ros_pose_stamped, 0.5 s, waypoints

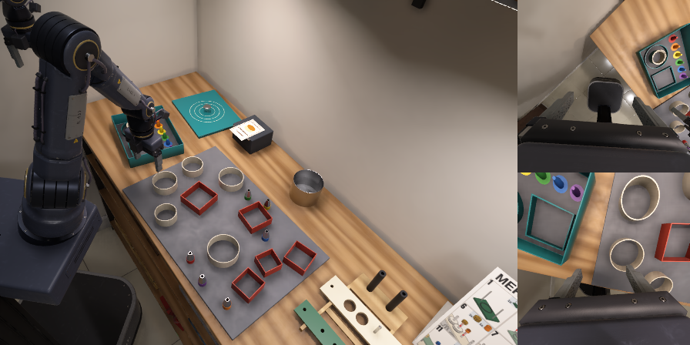R 326 -312 962, 1 0 -100, -42 -91 0, 81. L 472 57 1154, 0 0 -100, 0 -100 0, 110. Base. Camera -414 -662 1791, 68 -1 -73, 11 -99 12
right_pose: {position: {x: 0.3259, y: -0.3122, z: 0.9617}, orientation: {x: 0.976, y: -0.216, z: 0.004, w: 0.001}}
right_gripper: {position: 0.0810}
left_pose: {position: {x: 0.4721, y: 0.0572, z: 1.1538}, orientation: {x: -1.000, y: 0.000, z: 0.001, w: 0.000}}
left_gripper: {position: 0.1100}
base: {forward: 0.0000, left: 0.0000, turn_left: 0.000}

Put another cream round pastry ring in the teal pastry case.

right_pose: {position: {x: 0.2056, y: -0.3847, z: 0.9620}, orientation: {x: 0.976, y: -0.216, z: 0.000, w: 0.003}}
left_pose: {position: {x: 0.4723, y: 0.0569, z: 1.1537}, orientation: {x: -1.000, y: 0.000, z: 0.001, w: 0.000}}
base: {forward: -0.0002, left: -0.0002, turn_left: 0.000}
